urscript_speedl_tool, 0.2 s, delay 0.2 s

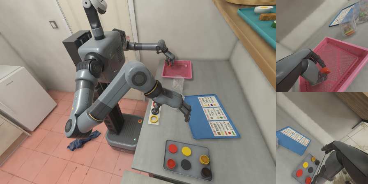R 78 415 305, 1 100 0, 98 -1 -17, 96, tips 17 -13 122, 29 106 123, 6 107 125, -18 107 121. L 237 708 1095, 0 100 0, -88 0 47, 7, tips 16 -30 123, 25 -63 125, 6 -43 69, -13 -41 62. Base. Camera 780, -9 69 72, 99 13 0

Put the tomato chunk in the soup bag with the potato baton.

speedl(in_tool([0.000, 0.000, 0.000, 0.00, 0.00, 0.00]), a=5) # right
rq_move(0) # right
set_thumb([0.000, 0.000, 0.000]) # right
set_index([0.000, 0.000, 0.000]) # right
set_middle([0.000, 0.000, 0.000]) # right
set_ring([0.000, 0.000, 0.000]) # right
speedl(in_tool([0.250, -0.103, -0.090, -0.01, 0.00, -0.96]), a=5) # left
rq_move(255) # left
set_thumb([0.000, 0.000, 0.000]) # left
set_index([0.000, 0.000, 0.000]) # left
set_middle([0.000, 0.000, 0.000]) # left
set_ring([0.000, 0.000, 0.000]) # left
set_base([0.000, 0.000, 0.00])
